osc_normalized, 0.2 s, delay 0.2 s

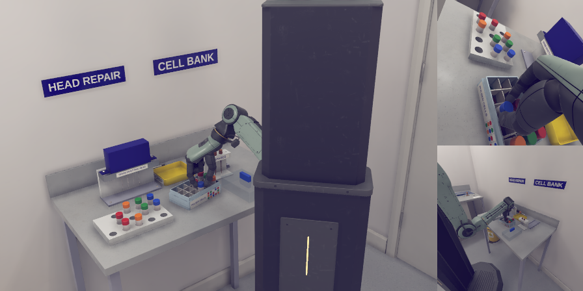R 275 390 70, -1 2 -100, -33 95 2, 8, tips 20 37 148, 21 74 150, 9 54 76, -14 51 68. Base. Camera -1081 -27 821, 89 23 -40, 23 -97 -4

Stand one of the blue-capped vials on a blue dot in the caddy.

[0.000, 0.000, -0.005, 0.000, 0.000, 0.000, 0.81, -0.001, -0.008, 0.001, -0.001, 0.007, 0.001, 0.000, 0.000, 0.000, 0.000, 0.000, 0.000, 0.000, 0.000, 0.000]
